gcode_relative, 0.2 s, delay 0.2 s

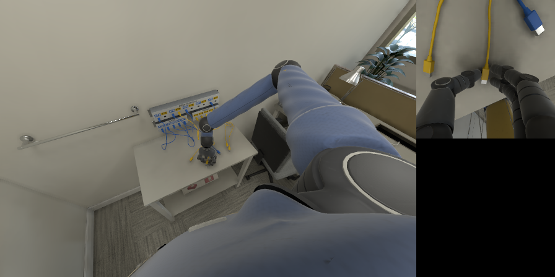R 577 -261 22, 0 0 -100, -58 -81 0, 18, tips 0 -20 176, 15 19 178, -15 20 178. Base. Head -27 51. Camera 123 -41 921, 56 -28 -78, -45 -89 0

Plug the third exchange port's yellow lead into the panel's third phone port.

G91 G1 X1.2 Y-0.9 Z5.4 A0.0 B0.0 C0.0 S26.1
M100 (thumb) 0.0 -1.1 1.0
M100 (index) 0.0 1.0 0.0
M100 (middle) 0.0 1.0 0.0
